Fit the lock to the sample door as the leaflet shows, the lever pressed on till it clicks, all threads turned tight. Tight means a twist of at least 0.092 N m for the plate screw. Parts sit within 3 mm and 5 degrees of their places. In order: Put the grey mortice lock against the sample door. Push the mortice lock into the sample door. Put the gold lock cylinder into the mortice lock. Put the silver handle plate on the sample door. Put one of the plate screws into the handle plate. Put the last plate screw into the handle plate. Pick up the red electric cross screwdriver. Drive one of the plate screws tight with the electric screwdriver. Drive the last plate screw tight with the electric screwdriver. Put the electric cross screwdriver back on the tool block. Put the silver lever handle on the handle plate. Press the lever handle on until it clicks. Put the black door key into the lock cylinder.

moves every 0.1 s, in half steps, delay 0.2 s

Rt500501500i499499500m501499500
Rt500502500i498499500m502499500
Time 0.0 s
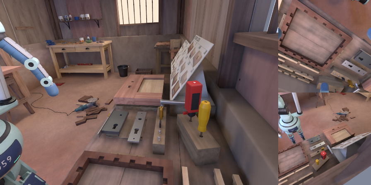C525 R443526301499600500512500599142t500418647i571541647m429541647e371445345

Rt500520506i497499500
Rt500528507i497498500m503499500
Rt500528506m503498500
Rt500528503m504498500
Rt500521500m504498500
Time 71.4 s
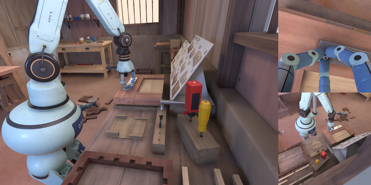C525 R479582448499600500542500591007t500490646i511504646m489506647e435450419

Rt500496501m498501500
Rt500495502i501502500m498501500
Rt500495502i501502500
Rt500495501i502501500m498501500
Rt500496501i502501500m498501500
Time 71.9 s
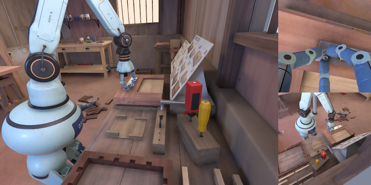C525 R479582448499600500542500591014t500485646i514505646m487507647e435450419

Rt500496501m498501500
Rt500495501i502502500m498501500
R500498500i502503501
R500482500t500496501i501503501m499501500
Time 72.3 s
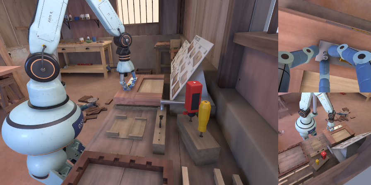C525 R479582448499600500542500591020t500480647i515506646m485508647e435450419

R501462498t500495501
R507446488500498500500t500495501
R517440474500496500500t500496501
R536446454500492500500t500496500
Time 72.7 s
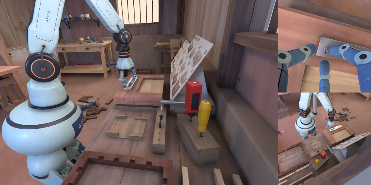C525 R479578447500600500542500591026t500476648i517509647m484509647e432449417

R549458436500488500500t500496500
R557464428498486499500t500496500
R556466425498486499500t500495501
R556466425498486499500t500495500
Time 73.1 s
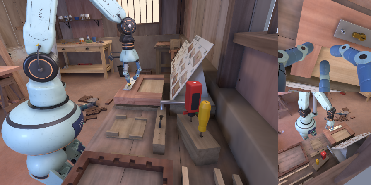C525 R488565436500600501535499594030t500470649i517510647m484509647e426446411

R557464424498486499500t500496500
R556466425498486499500t500496500
R557466424498486499500t500495500
R557464424498486499500
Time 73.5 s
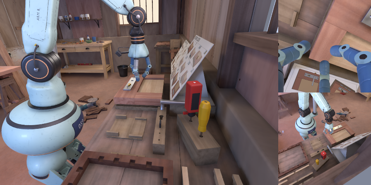C525 R498559421500600501526499596033t500465649i517510647m484509647e428446408

R557464424498486499500t500496500
R556466425498486499500t500495500
R558466426496488499500
R556470425496488499500t500496500
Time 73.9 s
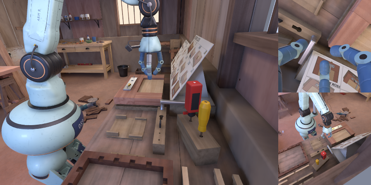C525 R512550402500600501514499599037t500459649i517510647m484509647e433448405

R556474425498490499500t500496500
R552482428500492500500t500496500
R550488434t500496500
R545494441498498499500t500497499
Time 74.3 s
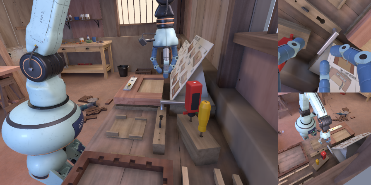C525 R523544388500600501507499600040t500455649i517510647m484509647e442452400

R538498448t500497499
R533500455t500497499
R528500462t500495500
R523502470t500495500
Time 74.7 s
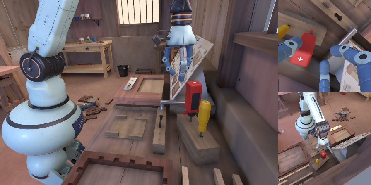C525 R534542373499600501504500600043t500450648i517510647m484509647e451458395

R517502479t500495499
R509500488
Rt500497499
Rt500496499
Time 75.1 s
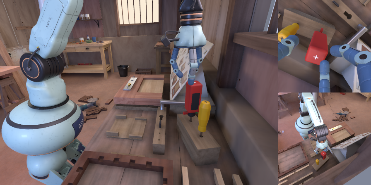C525 R538542367500600500504500600047t500444648i517510647m484509647e456463392

Rt500496499
R502502501
R508506507500494500500
R516512515500486500500
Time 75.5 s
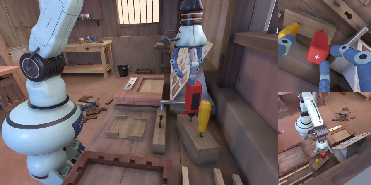C525 R538542367500600500504500600049t500441647i517510647m484509647e456463391

R522520520501482498500
R526528521501480498500
R516542515500486500500
R506554507
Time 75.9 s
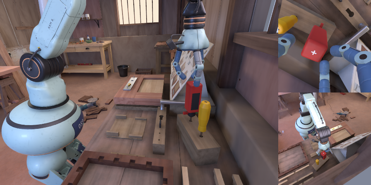C525 R542545371500600500494500600050t500439646i517510647m484509647e459465392

R501552503
R500546500
R500536500
R500528500
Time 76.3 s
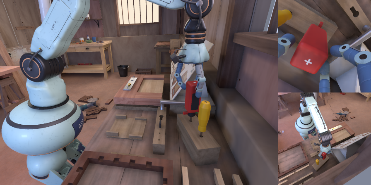C525 R544556372500600500489499599050t500439646i517510647m484509647e463468392

R500516500
hold
hold
Rt500509500i495497500m504498500
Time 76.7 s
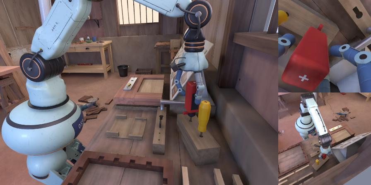C525 R544561372500600500490500599050t500439646i517510647m484509647e464469392

hold
Rt500508500m504498500
Rt500505500i495497500m505497500
Rt500505500i495497500
Rt500501500i495497500m505497500
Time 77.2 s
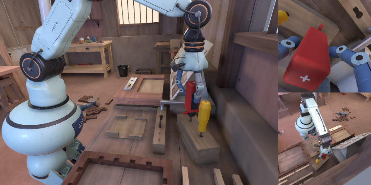C525 R544561372500600500490500599038t500448646i512507647m487507647e464469392

Ri495497499m505497499
Ri494496499m505497499
Rt500508500i492495495m508496496
R500498500t500521497i480488485m519489486
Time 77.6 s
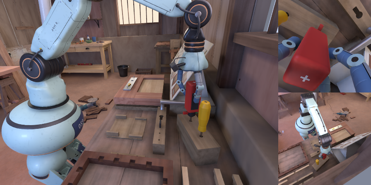C525 R544561372500600500490500599031t500449647i508505647m492505647e464469392

R500484500t500533492i470483472m530483472
R500468500t500534490i469481469m531482469
R499448502t500534490i468481468m532481469
R499430502m531481470
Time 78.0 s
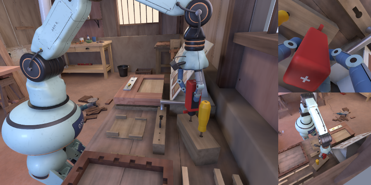C525 R544559372500600500490500599025t500452646i505504646m495504645e464469392

R500412500500498500500
R494406500i468480469
R462424504500502500500
R430452508500506500500
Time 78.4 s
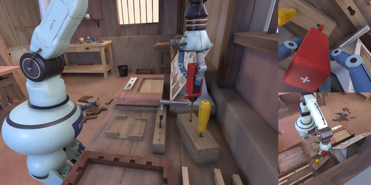C525 R544543372500600500489500599024t500452646i505504646m495504645e461466392

R408474510500508500500
R401490516500510500500
R410496537499512502500
R425498563499516502500
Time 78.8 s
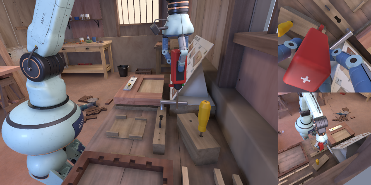C525 R530534374501600500493500600024t500452646i505504646m495504645e447456395

R449498585499518502500
R468498597499518502500
R478498603501516503500
R480498604502516501500
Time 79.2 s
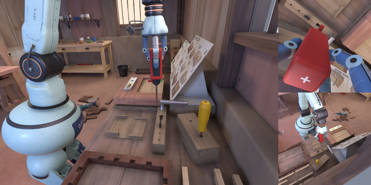C525 R513534389501600499506501600024t500452646i505504646m495504645e431447402

R479496606502518501500
R477496605502518501500
R477498605502518501500
R477498605502518501500
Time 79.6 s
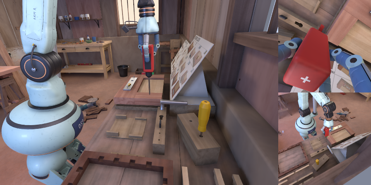C525 R509534409500600499517500598024t500452646i505504646m495504645e426446406

R480498604502518501500
R479498606501518503500
R478498603501518503500
R480498604502518501500
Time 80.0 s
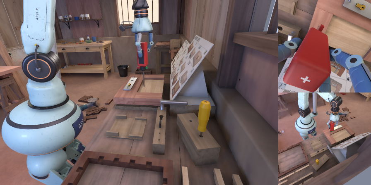C525 R504533434500600499533500595024t500452646i505504646m495504645e424445409

R479496606502518501500
R476498607502518501500
R477498605502518501500
R479498601502516501500
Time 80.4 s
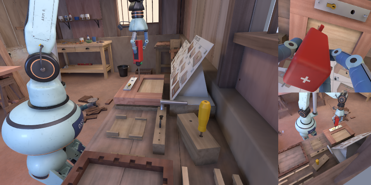C525 R499533457500600499545501589024t500452646i505504646m495504645e427446414

R480498598502516501500
R482498592502516501500
R485498580502514501500
R485500569500512500500
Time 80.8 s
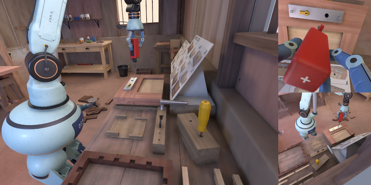C525 R494533479500600499557501582024t500452646i505504646m495504645e431449422

R487504559500510500500
R490510546502508501500
R494518526
R499520508
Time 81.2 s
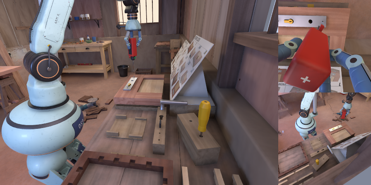C525 R492533492500600499563501578024t500452646i505504646m495504645e434453430

R500514500
hold
hold
hold
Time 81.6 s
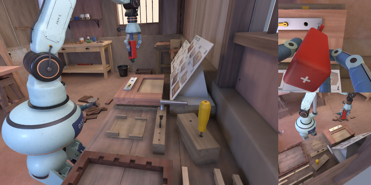C525 R491538496500600500564500577024t500452646i505504646m495504645e435454432

R499504497
R497508497
R499508497
R500506500
R500504500
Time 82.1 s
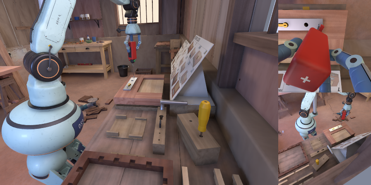C525 R491539495500600500564500577024t500452646i505504646m495504645e435454432

R500504500
R500506500
R498508499
R498510499
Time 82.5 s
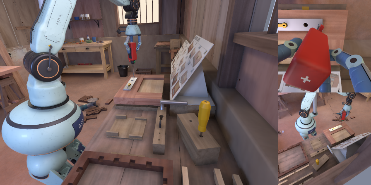C525 R491540495500600500564500577024t500452646i505504646m495504645e435454432

R500512500
hold
R500512500
hold
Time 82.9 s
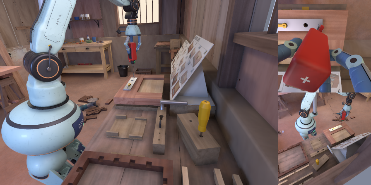C525 R491541495500600500564500577024t500453646i505504646m495504645e435454433

R500512500
R501514498
hold
hold
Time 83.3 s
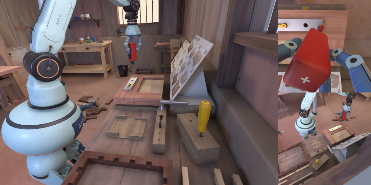C525 R491541495500600500564500577024t500453646i505504646m495504645e436454433

R500514500
hold
hold
R500514500
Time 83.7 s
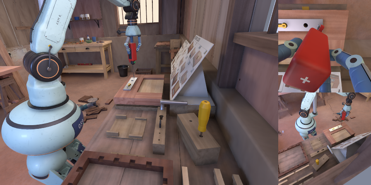C525 R491541495500600500564500577024t500453646i505504646m495504645e436454433

hold
hold
R500512500
R500512500
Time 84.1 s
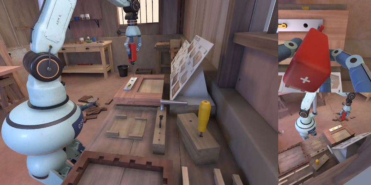C525 R491542495500600500564500577024t500453646i505504646m495504645e436454433

R500512500
R500512500
R500512500
R500512500
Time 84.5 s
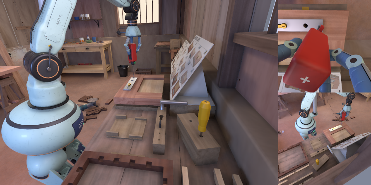C525 R491542495500600500564500577024t500453646i505504646m495504645e436454433

R500512500
R500512500
R500512500
R500514500
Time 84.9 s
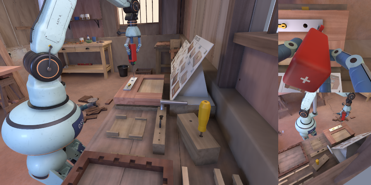C525 R491542495500600500564500577024t500453646i505504646m495504645e436454433

hold
hold
hold
R500512500
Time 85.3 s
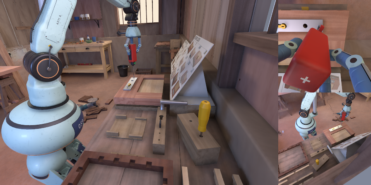C525 R491543495500600500564500577024t500453646i505504646m495504645e436454433

R500514500
hold
hold
hold
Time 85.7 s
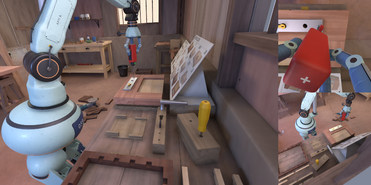C525 R491543495500600500564500577024t500453646i505504646m495504645e436455433

hold
hold
R500512500m528481472
Ri463481467
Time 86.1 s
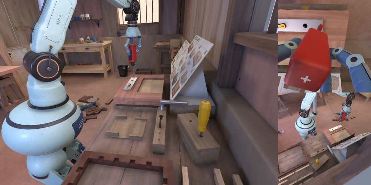C525 R491543495499600500563500577025t500453646i508503647m499505644e436455433

Ri461482466m523480474
hold
hold
R497508501500498500500
R497504503500490500500
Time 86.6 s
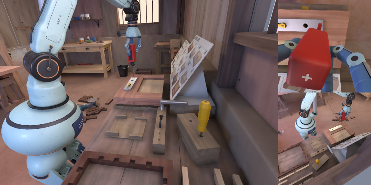C525 R491543495499600500563501578027t500453646i511503647m503505643e436455433

R497502503500486500500
R497498501501486498500i462481466
R497494501501490498500
R497488501500494500500
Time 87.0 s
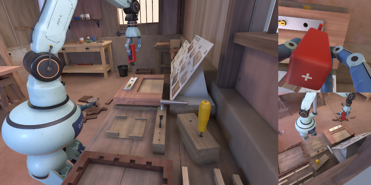C525 R490543496499600499555501583026t500453646i510503647m501505643e436455433

R500476500
R500468496
R496468473500502500500
R491474447500506500500
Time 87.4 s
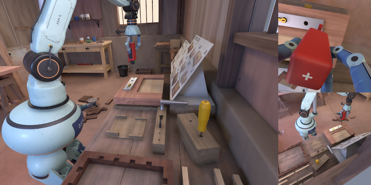C525 R490540496499600500552501586026t500453646i510503647m501505643e435454433

R488484422500508500500
R487494404498510499500
R486498402497510501500
R486498406499510502500
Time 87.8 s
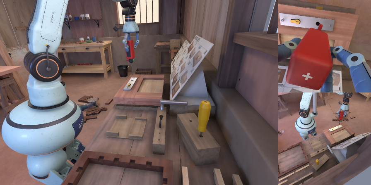C525 R488536482500600500556500583026t500453646i510503647m501505643e430450425

R487498415497510501500
R489498425497508501500
R491498436497506501500
R492500449498506499500
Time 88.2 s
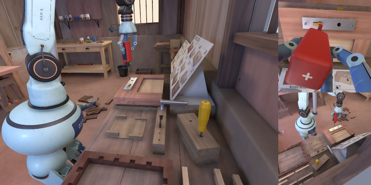C525 R485536463499600500562500579026t500453646i510503647m501505643e421445413

R494506465
R497510480
R499508491
hold
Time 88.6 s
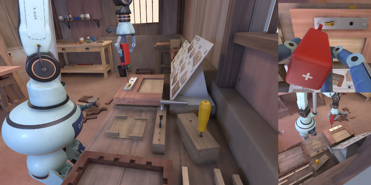C525 R483537453500600500564500577026t500453646i510503647m501505643e416443408

hold
hold
R493504501499500502500
R487510501
R489508500
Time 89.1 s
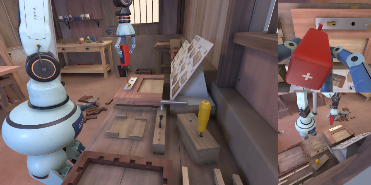C525 R483538452500600500564501577026t500453646i510503647m501505643e415443408

R496506500
R500504500
R500506500
R500508500
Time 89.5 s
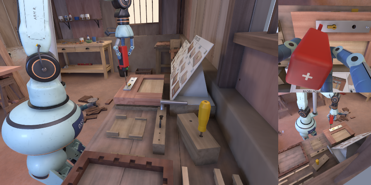C525 R481540452499600499564501577026t500453646i510503647m501505643e415443408

R500510500
R500512500
R500516500
hold
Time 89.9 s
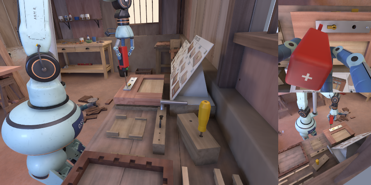C525 R481540452499600499564501577026t500453646i510503647m501505643e416443408

hold
R501516498
hold
hold
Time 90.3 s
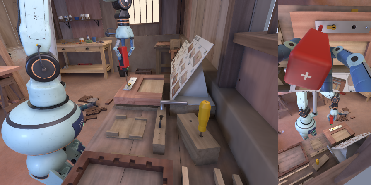C525 R481541452499600500564501577026t500453646i510503647m501505643e416443408

R500516500
hold
hold
R501514498
